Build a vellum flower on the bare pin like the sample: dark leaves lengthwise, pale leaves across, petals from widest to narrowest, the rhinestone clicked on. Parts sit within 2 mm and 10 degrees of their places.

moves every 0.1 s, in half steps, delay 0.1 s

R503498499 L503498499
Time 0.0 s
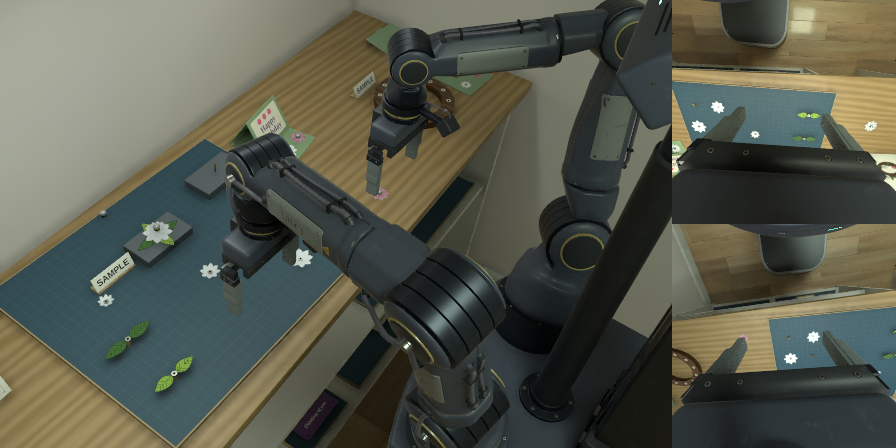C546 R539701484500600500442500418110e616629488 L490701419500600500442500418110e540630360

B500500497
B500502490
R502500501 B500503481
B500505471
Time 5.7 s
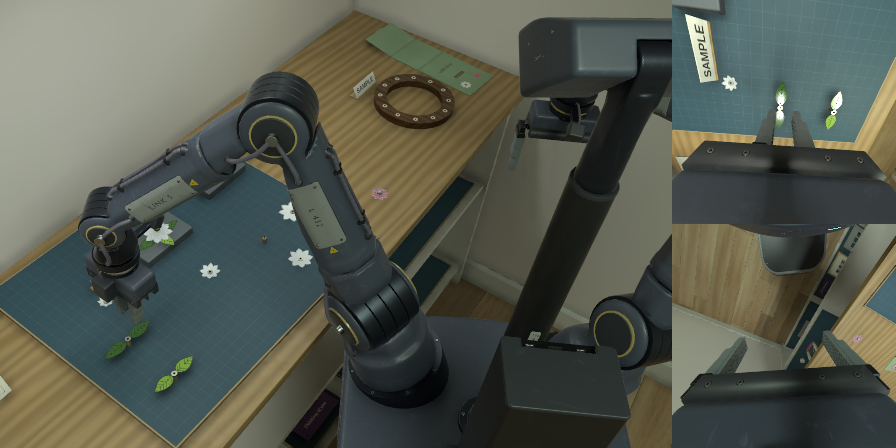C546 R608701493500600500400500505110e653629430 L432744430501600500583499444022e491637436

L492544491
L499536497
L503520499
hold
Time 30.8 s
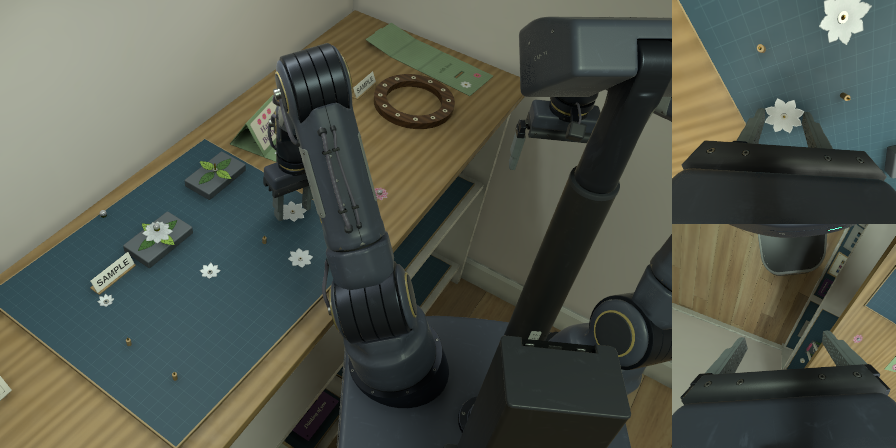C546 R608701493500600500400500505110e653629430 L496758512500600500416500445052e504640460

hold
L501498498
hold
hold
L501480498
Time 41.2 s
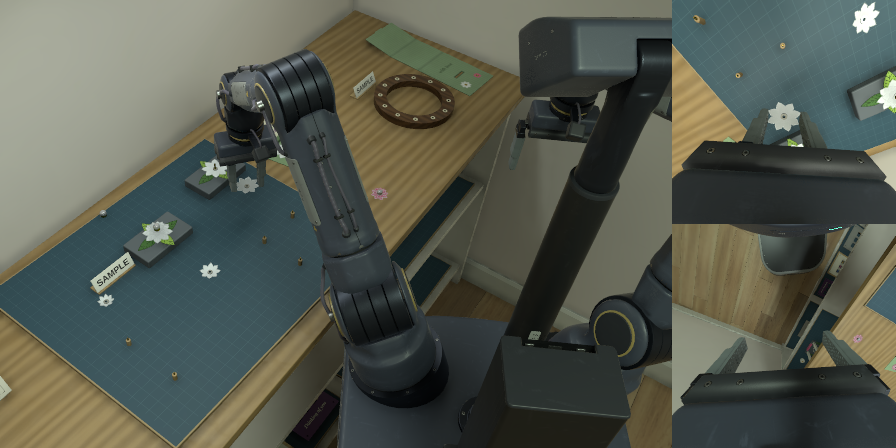C546 R608701493500600500400500505110e653629430 L471743516500600500406500466044e498641456

L444502562502520501500
L457500549502514501500
L467502537
L473504531
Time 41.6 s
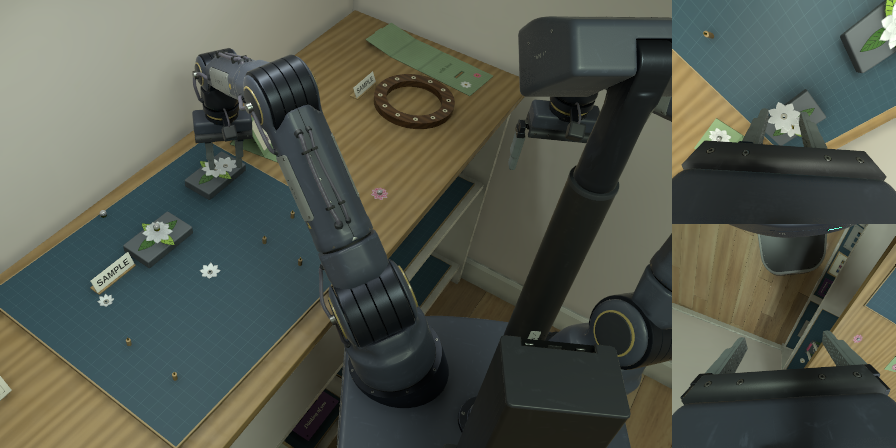C546 R608701493500600500400500505110e653629430 L459744530501600500402501479044e493651467

L474506527
L480512521
L489518513
L496512505
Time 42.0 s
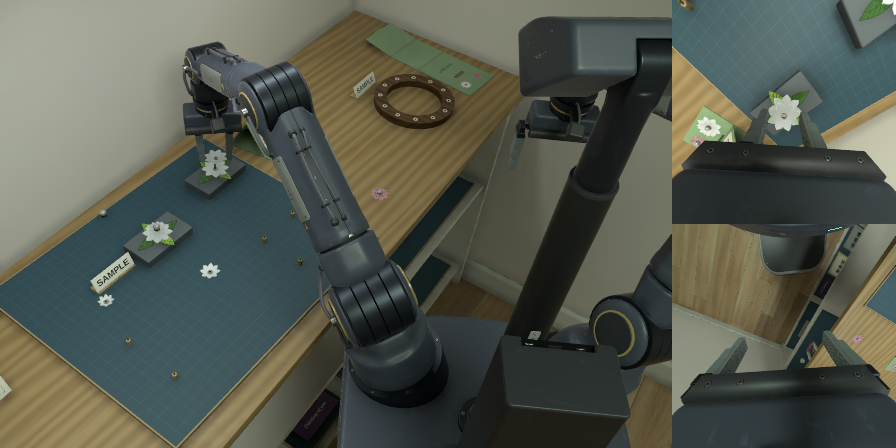C546 R608701493500600500400500505110e653629430 L453747536500600500402500479044e490659474

hold
hold
hold
hold
hold
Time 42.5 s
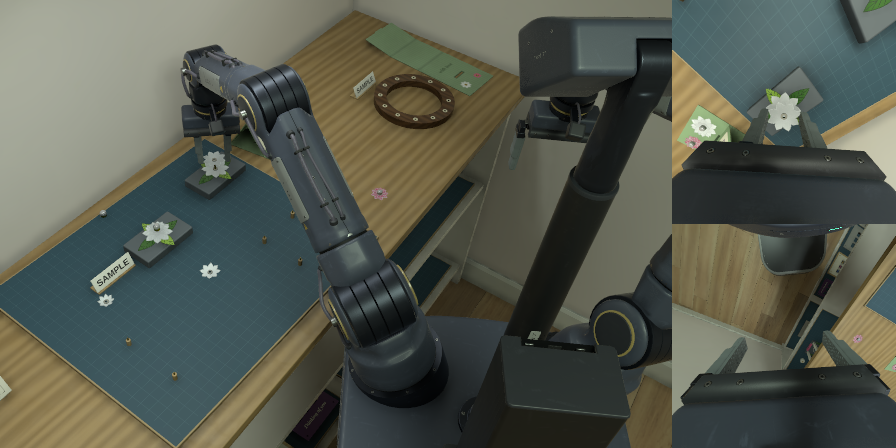C546 R608701493500600500400500505110e653629430 L453748537500600500402500479044e490660474

hold
L503500499
L503504499
L503508497
L501508496
L501508498
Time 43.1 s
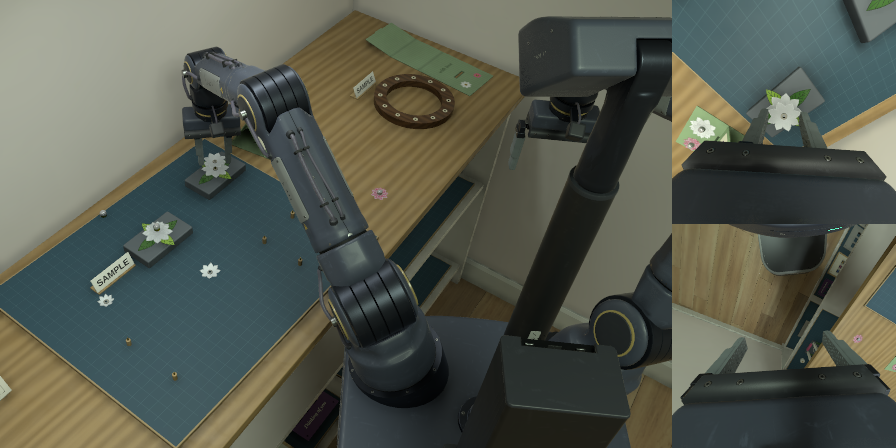C546 R608701493500600500400500505110e653629430 L453750537500600500402500479044e490660474

L503508499
L503508499
L503508499
L501508498
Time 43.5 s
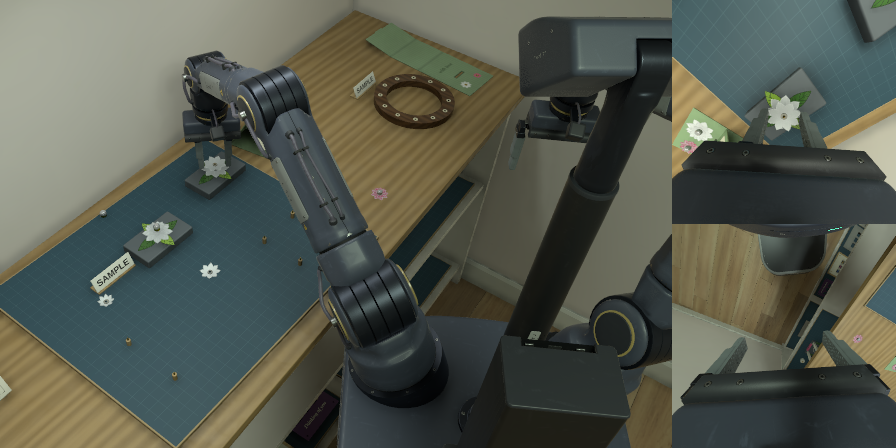C546 R608701493500600500400500505110e653629430 L453752537500600500402500479044e489661475

L501508498
L503506499500502500511
hold
hold
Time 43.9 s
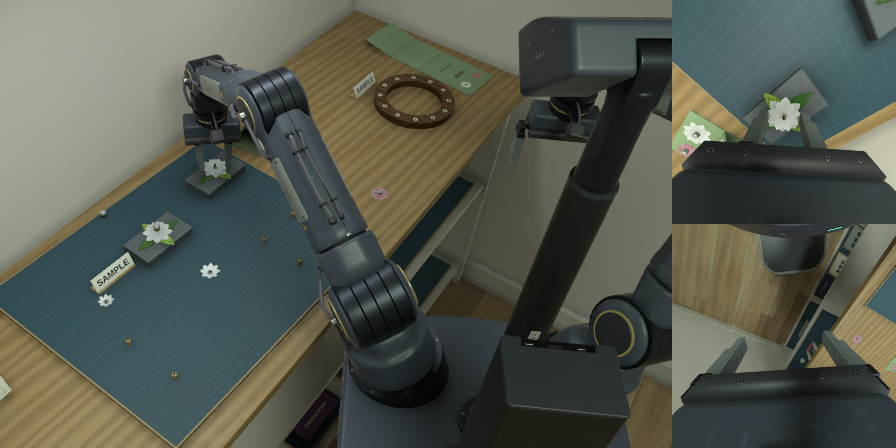C546 R608701493500600500400500505110e653629430 L453753537500600500402500480044e489662475

hold
hold
hold
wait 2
L501480496
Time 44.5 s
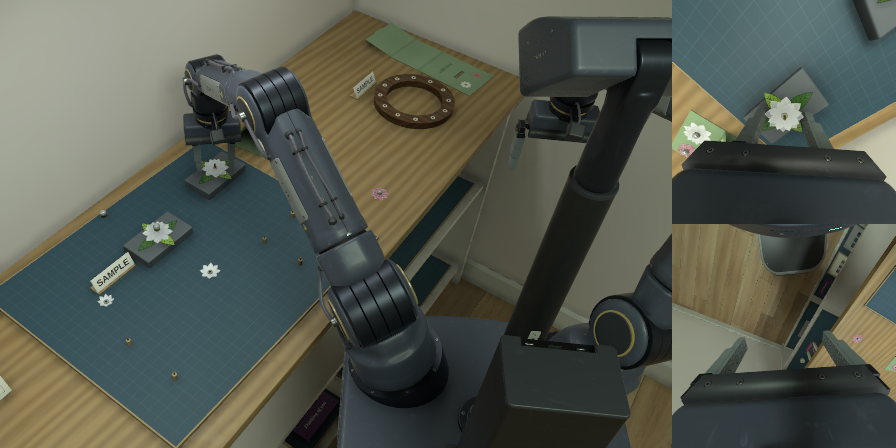C546 R608701493500600500400500505110e653629430 L453754537500600500402500480055e489662475

L501462492
L504454468
L508460437500494500491
L510470419500472500500
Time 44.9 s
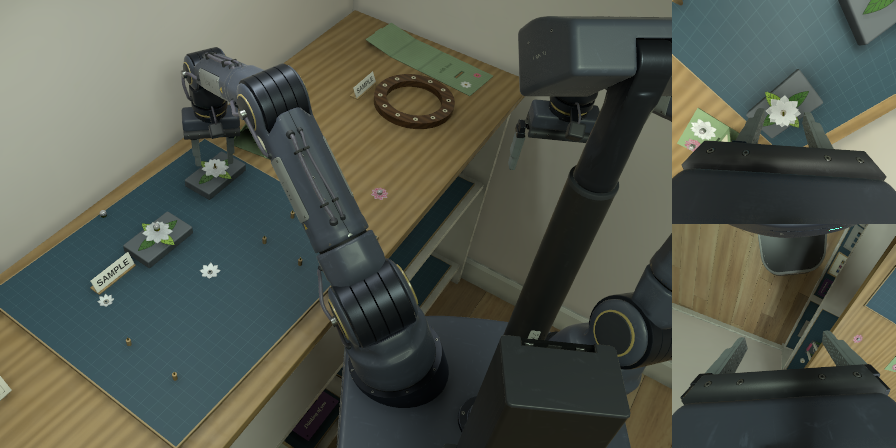C546 R608701493500600500400500505110e653629430 L453747533500600500402500479055e490654469

L512482411499450502500
L513490403500440500500
L513492397500440500500
L512496392498444499500
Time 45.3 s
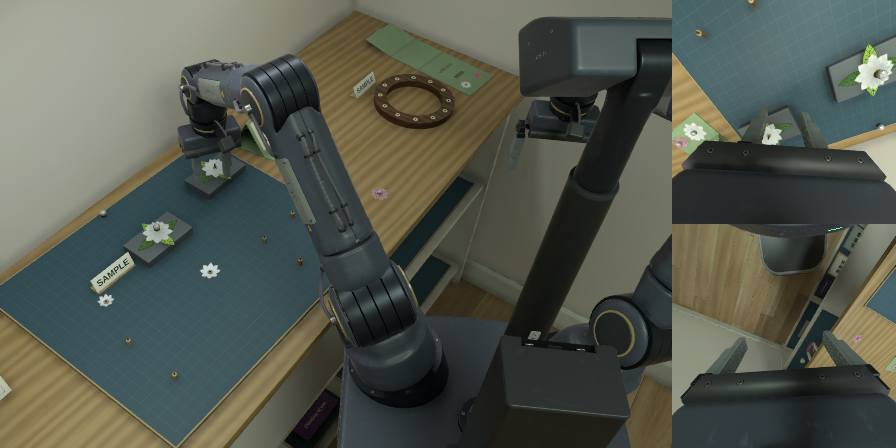C546 R608701493500600500400500505110e653629430 L455744513500600501416500446046e494643455

L514498393498448499500
L514502395498442499500
L511506403500438500500
L509508421500446500500
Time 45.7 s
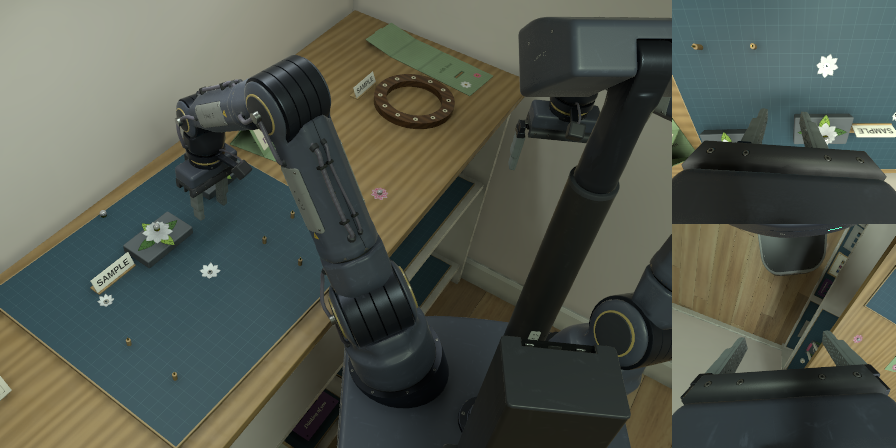C546 R608701493500600500400500505110e653629430 L457744493500600500441500419046e497637445

L508510437498460499500
L507516447498476499500
L506520449
L506528456
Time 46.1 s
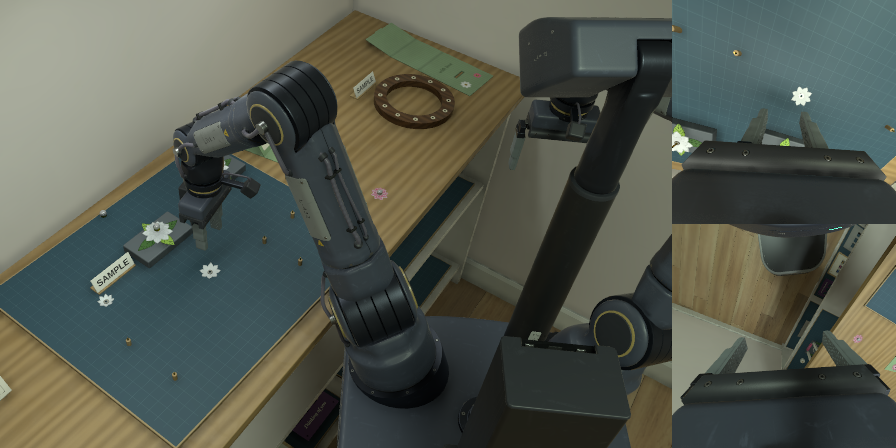C546 R608701493500600500400500505110e653629430 L459747478500600500469500405046e498634437

L504536463
L503538478
L501532490
L501520496
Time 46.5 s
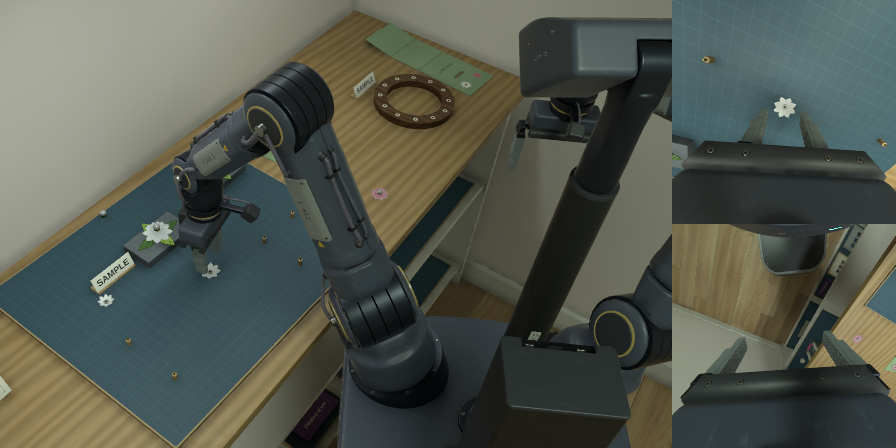C546 R608701493500600500400500505110e653629430 L459755472500600499469499405046e496635440

hold
hold
hold
hold
hold
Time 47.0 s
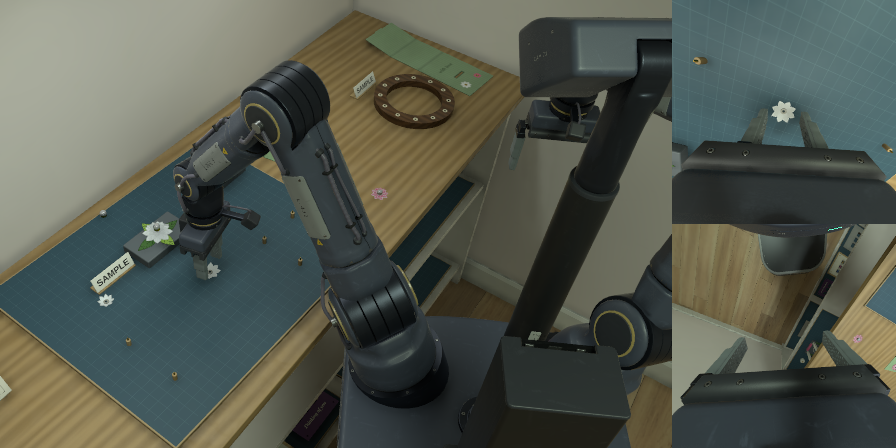C546 R608701493500600500400500505110e653629430 L459757472500600499469499405046e496636441

hold
L503508499
L503516499
L501518498
L501514498
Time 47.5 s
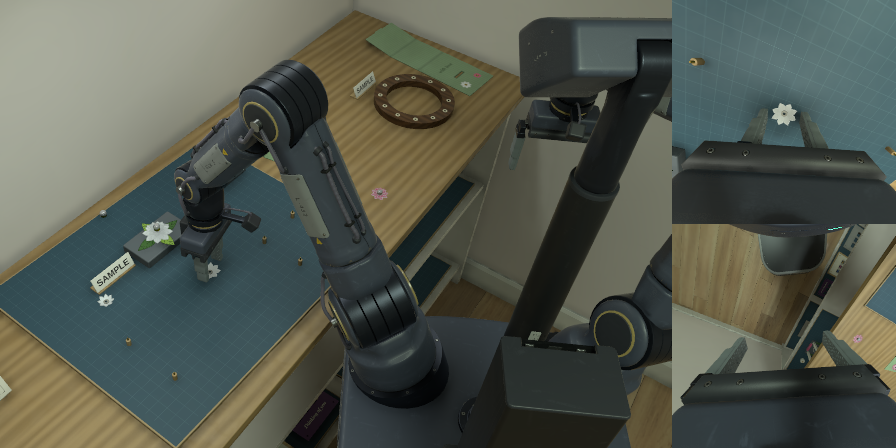C546 R608701493500600500400500505110e653629430 L459759472500600499468499405046e495637443

L501508498
hold
hold
L503498499500502500487
hold
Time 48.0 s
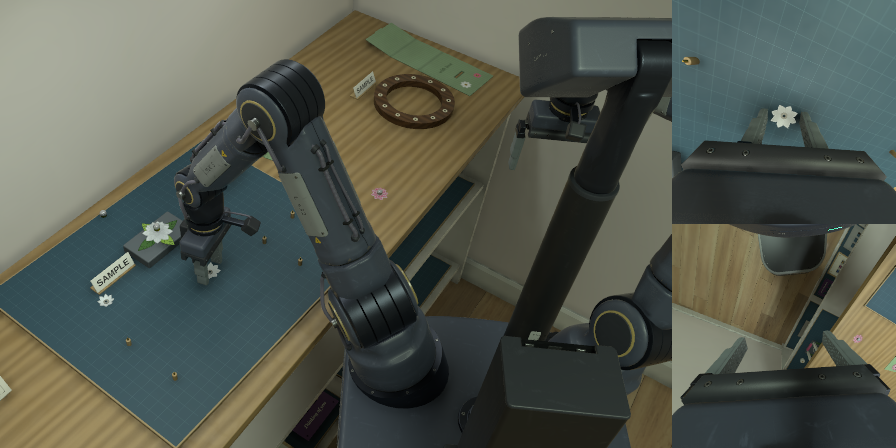C546 R608701493500600500400500505110e653629430 L459761472500600499469499405046e494638444

hold
L501498498
hold
L501498498
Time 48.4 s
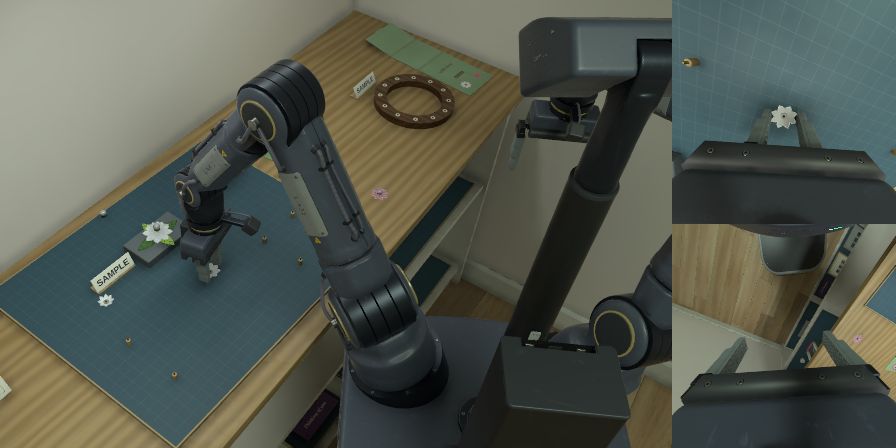C546 R608701493500600500400500505110e653629430 L459761472500600499468499405035e494638444

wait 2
L501480498
L502462501
L500448513
L498444525
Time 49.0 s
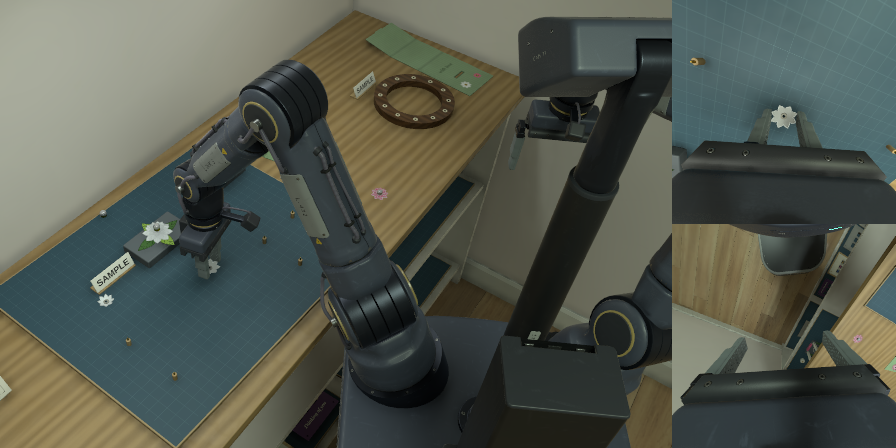C546 R608701493500600500400500505110e653629430 L459755472500600499468499405035e497635440

L496450539
L494460551502502501500
L496472558500512500500
L495480559500524500500
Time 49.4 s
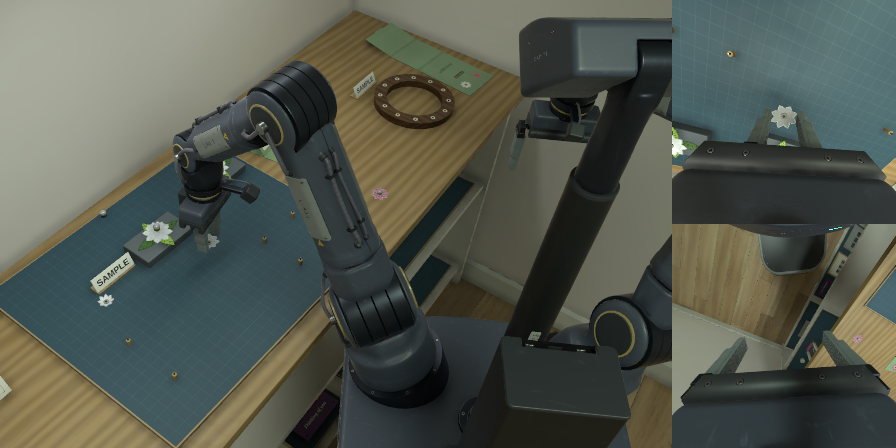C546 R608701493500600500400500505110e653629430 L458746482500600500466500406035e498635440

L493486571500534500500
L491488585500536500500
L490492596502534501500
L491496598502532501500
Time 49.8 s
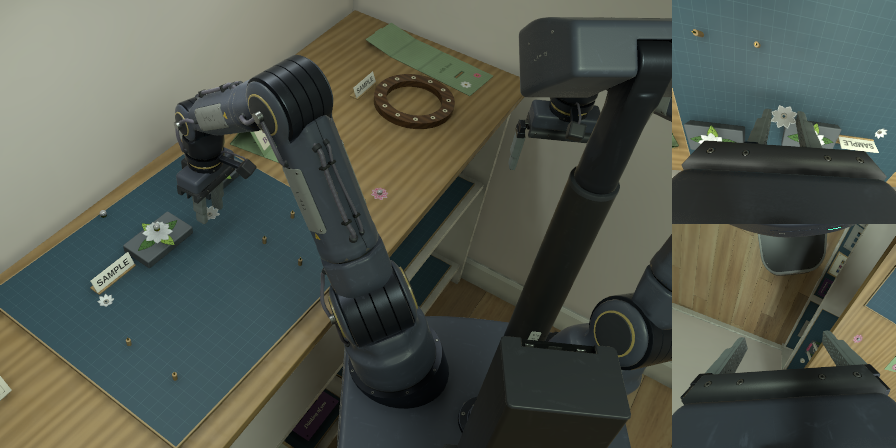C546 R608701493500600500400500505110e653629430 L457743496500600499447499415035e497638448

L491500598502532501500
L491500596500534500500
L492500582500532500500
L493502565502530501500
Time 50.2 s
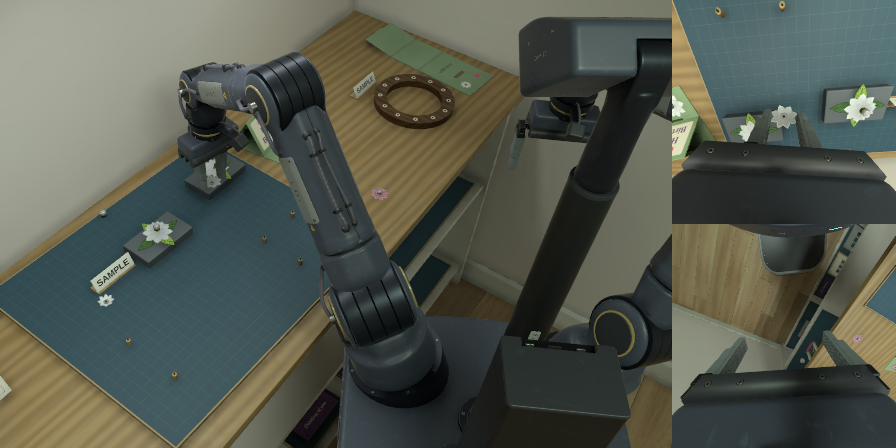C546 R608701493500600500400500505110e653629430 L455743520500600499426499433035e494648464

L494502549502522501500
L497502541502512501500
L498502539
L498506539
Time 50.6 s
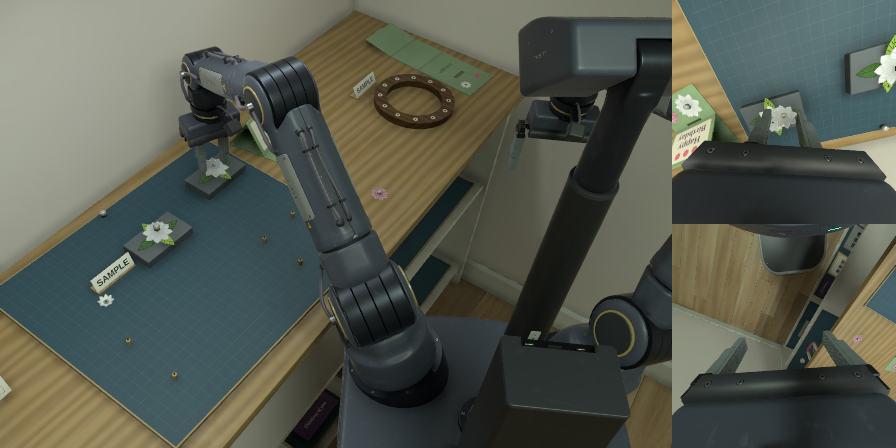C546 R608701493500600500400500505110e653629430 L454744529500600500418500443035e492653469

L497512528
L498516518
L500512506
hold
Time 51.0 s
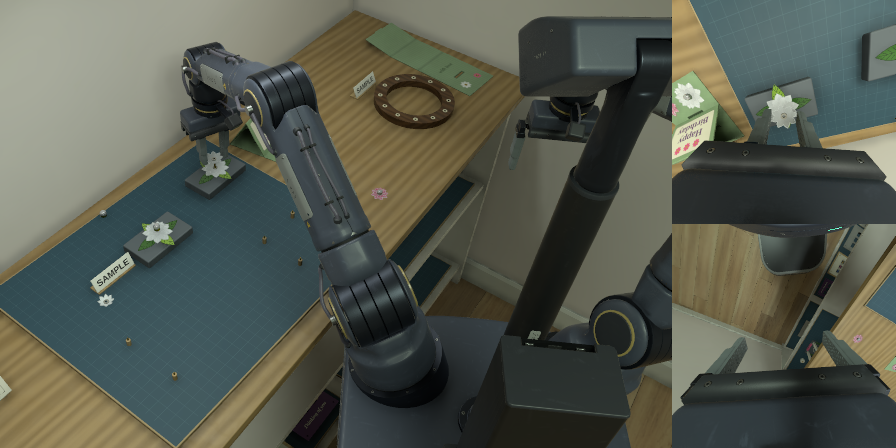C546 R608701493500600500400500505110e653629430 L453747537500600500418500443035e492659475

hold
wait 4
L503500499
L502504501500502500500
L502508501
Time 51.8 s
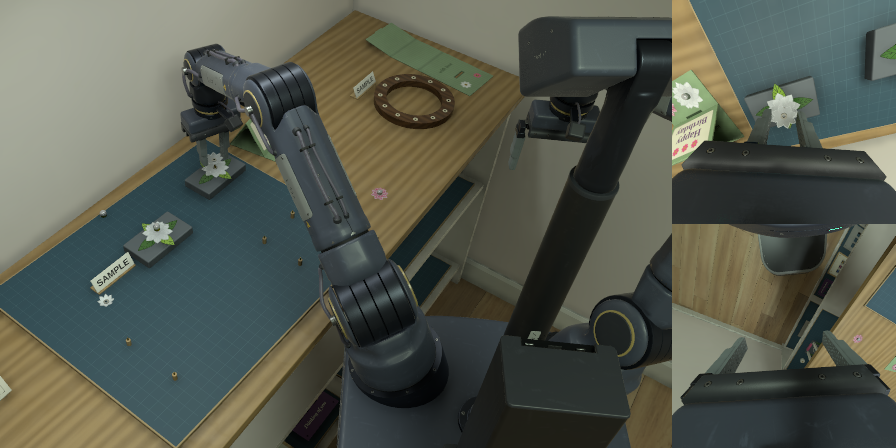C546 R608701493500600500400500505110e653629430 L453748537500600500418500443035e492659475

L503508499
L503508497
L501508498
L501510498
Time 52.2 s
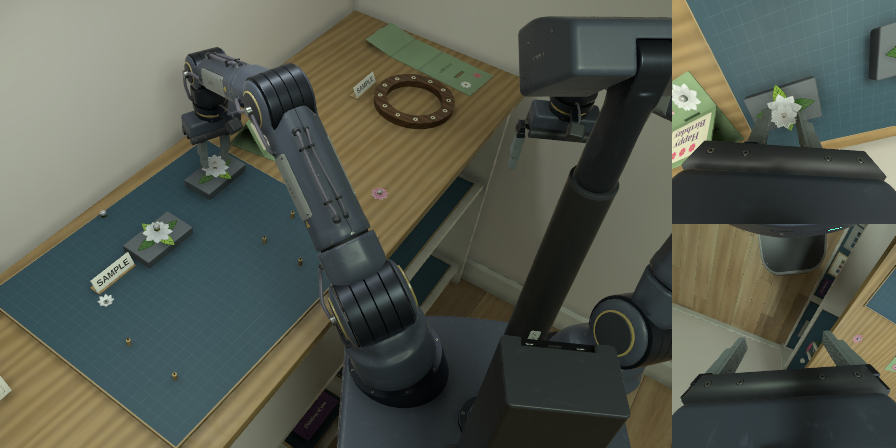C546 R608701493500600500400500505110e653629430 L453750537500600500417500444035e491660476

L503510499
L503506499500500500510
hold
hold
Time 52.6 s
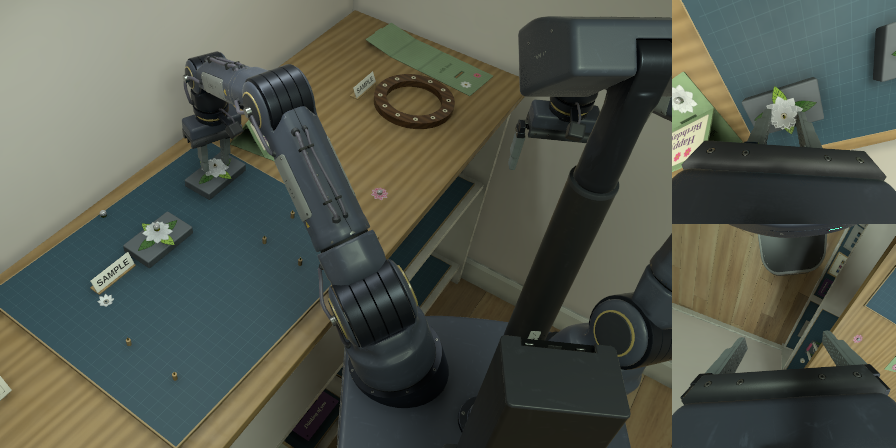C546 R608701493500600500400500505110e653629430 L453752537500600500417500444035e491661476

hold
hold
hold
L500480494
L497464489
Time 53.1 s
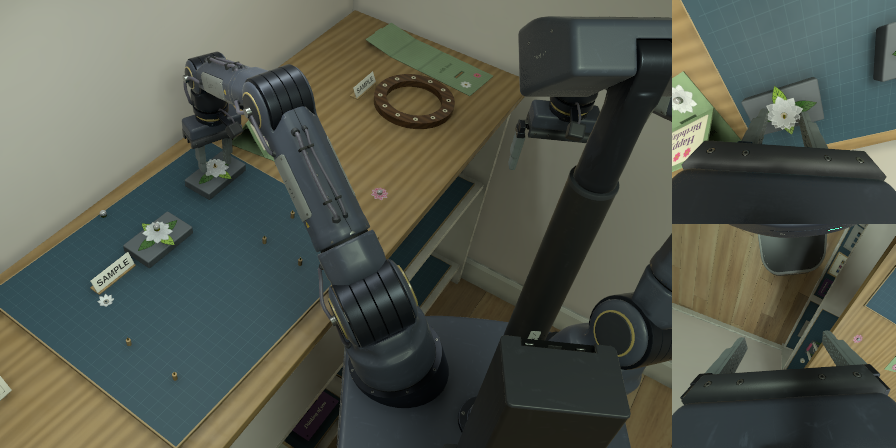C546 R608701493500600500400500505110e653629430 L453752537500600500417500444045e491660476

L487458464
L477466436500500500491
L466474413500498500500
L462484405500496500500
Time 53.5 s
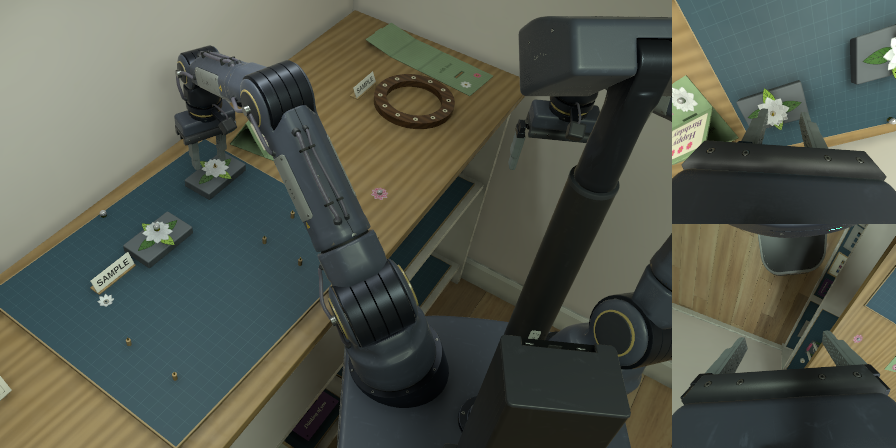C546 R608701493500600500400500505110e653629430 L449745528500600500417500444045e490653467

L459492400500496500500
L459496400500496500500
L458496398
L460496398500496500500
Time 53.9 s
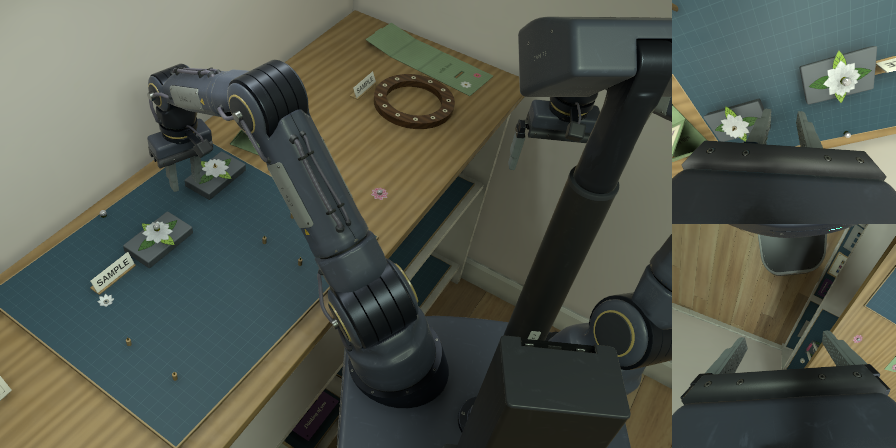C546 R608701493500600500400500505110e653629430 L440743507500600500419500441036e488647456

L460498396
L460498398500496500500
L459498400
L459498400497498501500
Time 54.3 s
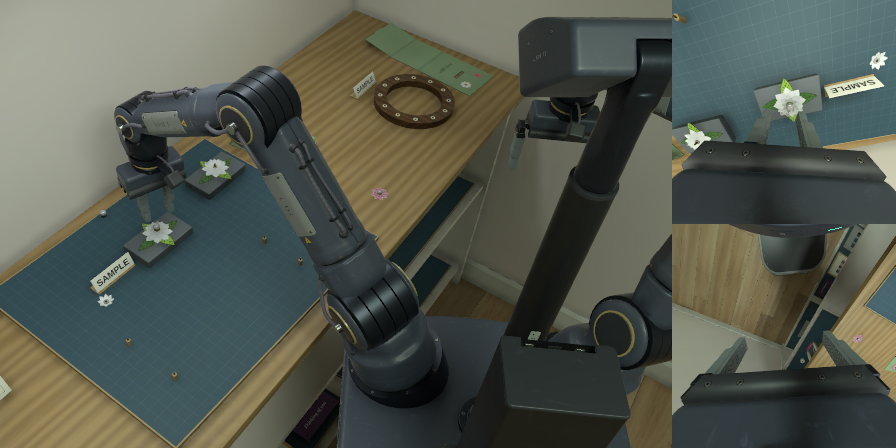C546 R608701493500600500400500505110e653629430 L431743486500600501421500439036e486644447

L460500398497496501500
L461504401500496500500
L467508415500496500500
L474512432
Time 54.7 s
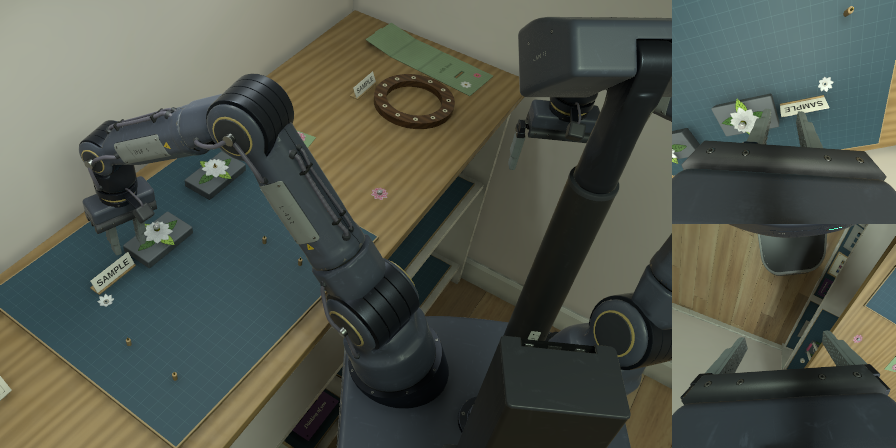C546 R608701493500600500400500505110e653629430 L423744468500600500422500438036e484643442

L478516444500498500500
L482520452
L484528459
L490536467
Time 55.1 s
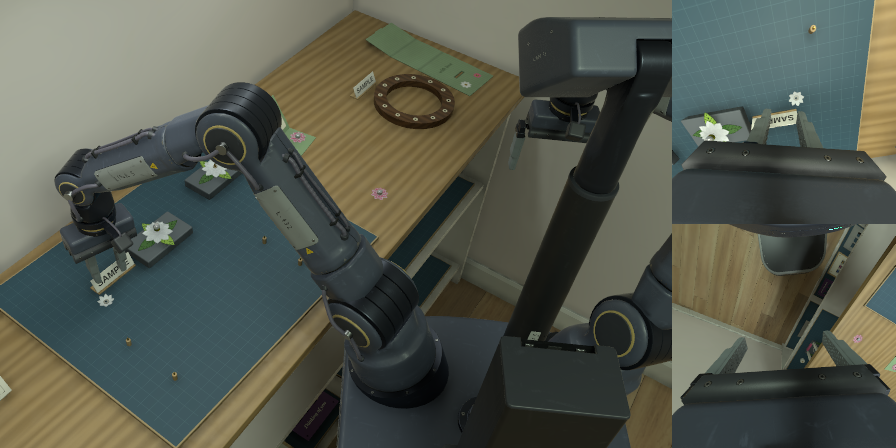C546 R608701493500600500400500505110e653629430 L417748454500600500423500436036e479646440

L494538479
L499532491
L501518496
hold
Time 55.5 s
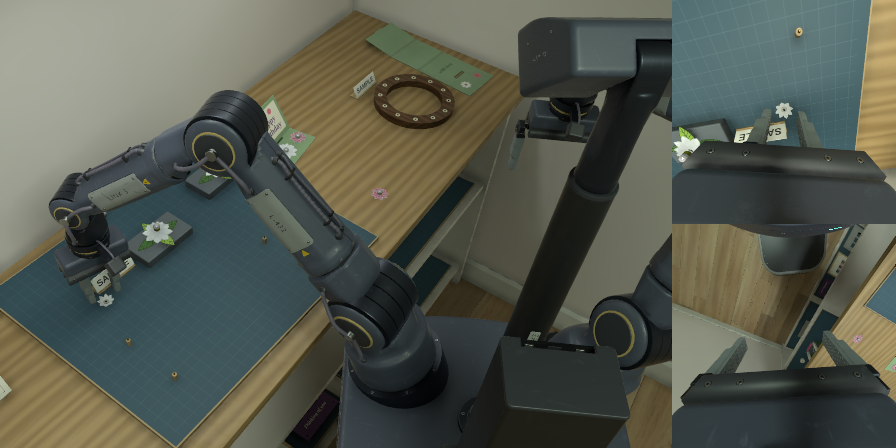C546 R608701493500600500400500505110e653629430 L415756451500600500423500436036e476649441

hold
hold
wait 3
L502508501
L502516501500502500500
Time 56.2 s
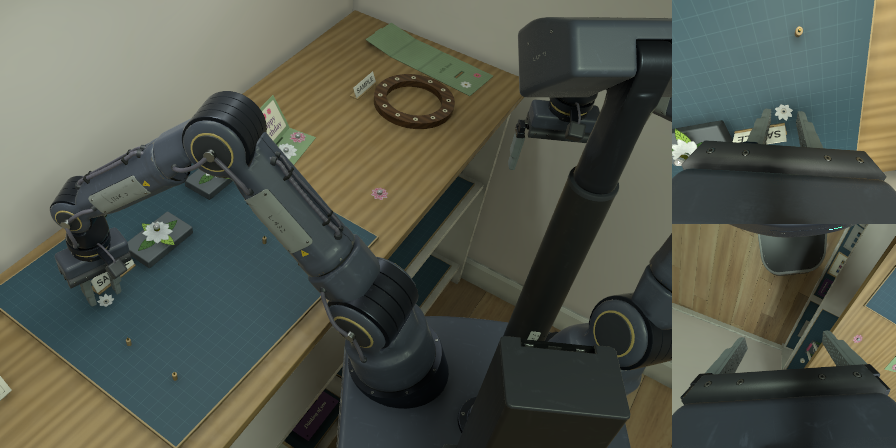C546 R608701493500600500400500505110e653629430 L415756451500600500423500436036e476649441

L500518500
L500514500
hold
hold
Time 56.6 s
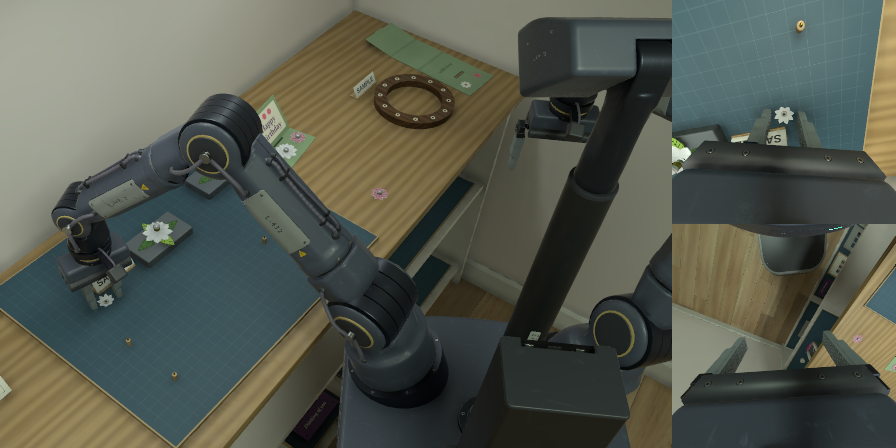C546 R608701493500600500400500505110e653629430 L415760451500600500422500437036e474651442

hold
L501498496500500500488
hold
hold
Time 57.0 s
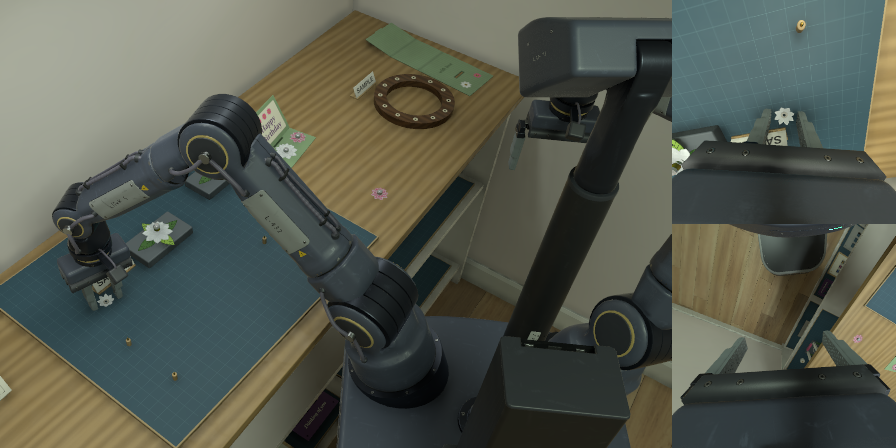C546 R608701493500600500400500505110e653629430 L415760451500600500422500437036e474651442

L503498499
hold
hold
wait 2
L503478499
